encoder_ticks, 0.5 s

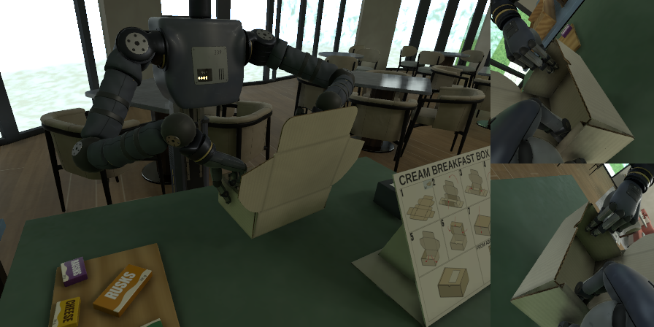R joints 27 33 -26 109 70 -81 -55, 488 -128 903, 24 6 -97, 0 100 6, 3, tips 15 35 124, 23 53 126, 8 54 125, -10 43 56, -22 42 51. L joints 60 51 -74 112 -99 48 142, 482 103 904, 24 -5 -97, -5 100 -6, 3, tips 15 -35 124, 25 -53 126, 8 -54 125, -10 -43 56, -22 -42 51. Torso joints 709. Base. Camera 1042 -453 1311, -75 49 -44, 53 85 3
2361,2425,1752,3289,2844,1130,1422,3,15,35,124,23,53,126,8,54,125,-10,43,56,-22,42,51,2728,2633,1203,3321,926,2592,3663,3,15,-35,124,25,-53,126,8,-54,125,-10,-43,56,-22,-42,51,709,0,0,2048

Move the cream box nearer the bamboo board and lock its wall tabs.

2312,2427,1742,3233,2834,1189,1340,0,16,64,111,19,34,117,5,42,119,-10,42,56,-21,42,51,2672,2599,1181,3271,878,2540,3642,0,16,-64,110,20,-39,120,5,-39,117,-10,-43,55,-21,-41,52,709,0,0,2048
